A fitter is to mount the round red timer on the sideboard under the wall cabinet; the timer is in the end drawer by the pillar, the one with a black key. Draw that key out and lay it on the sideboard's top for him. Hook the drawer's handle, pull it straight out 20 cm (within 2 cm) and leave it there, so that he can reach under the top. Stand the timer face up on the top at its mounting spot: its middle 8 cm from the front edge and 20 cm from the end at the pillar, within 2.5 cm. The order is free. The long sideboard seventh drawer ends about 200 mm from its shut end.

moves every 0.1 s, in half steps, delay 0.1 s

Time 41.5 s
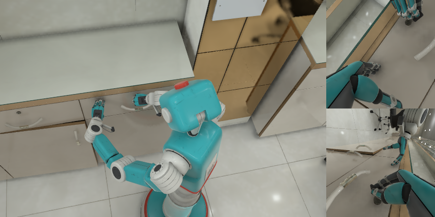C560 R497810440487582556403500477000t511526582i512535582m503535583r492534580l482531572e568796435 L458816430503583556497556417063t510508581i514431582m503430583r492430580l481431568e488791356

R504498489
R505500480 Lr498495498
R507500472
R508498467
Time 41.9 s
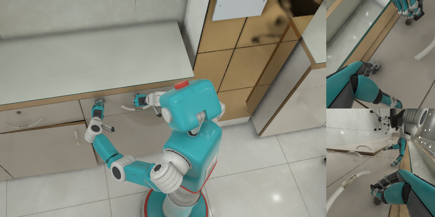C560 R497810439487582556403500478000t510526582i513536582m503535583r492534580l482531572e568796434 L458816430502583556497556417063t510508581i514431582m503430583r492431581l481431568e488791356

R507490469 L506498497r498495498
R494454478500498493500t501524487m500491495r500499500 L527498486504500500500r498495498
R480414486498496487500t499523487i500486493 L552500475511500502500
R472392488499494486500 L567504477512500503500r501501501
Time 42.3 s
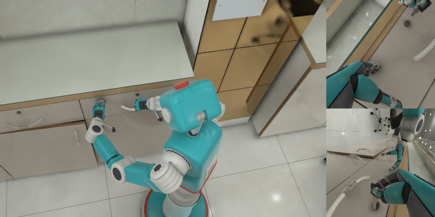C560 R498807433488582556403502477000t513527582i512537583m504534583r492531579l482531572e565797433 L460816429502582557497557418063t510508581i514431582m503430583r490427579l481431568e489793353

R471392494500492484500t497522488m498490494r500499499 L573506487512500503500r501503502e528530461
R465410521499490481500i497487495r500498499e414428533 L572510500511500502500r501504502e526522476
R457432549497488477500e445412547 L569514508510500499500e523518488
R453458577498488476500i496489495e471412546 L569516513507502500500e524514495
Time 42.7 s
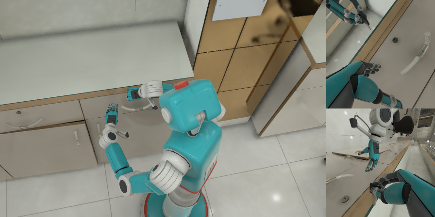C560 R491786433495584555405513471000t512526582i517536583m505535583r492532580l482531572e543787438 L474817427501577564496564423063t510508581i514431582m503430583r491428580l481431568e496800344

R450478593498488476500t499525487i494493496r501496498e475426527 L569518513507502500500e528514500
R447490599498488476500 L571516514509500501500e535514504
R450496593500488477500i497490495 L569516513509500501500e538514506
R466516566500490479500t499522488i499485493r500499500 L567516512508500502500
